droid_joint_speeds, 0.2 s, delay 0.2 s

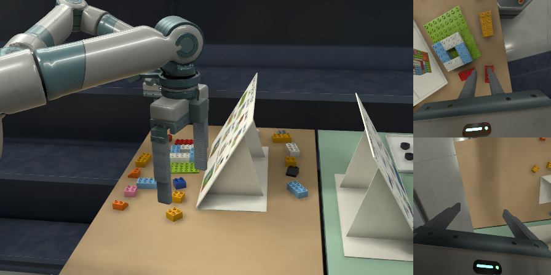R joints 110 5 -97 56 -70 97 -129, 713 -5 1132, 0 0 -100, 0 100 0, 128. L joints 62 114 -82 113 94 -69 99, 264 684 890, 0 0 -100, -99 -17 0, 31. Torso joints 679. Base. Camera 1147 -775 1604, -41 82 -40, 90 44 -2

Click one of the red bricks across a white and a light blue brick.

[0.00, 0.00, 0.00, 0.00, 0.00, 0.00, 0.00, 0.00, -0.03, -0.04, -0.12, -0.04, -0.04, 0.14, -0.07, 0.76, 0.000, 0.000, 0.000, 0.00]
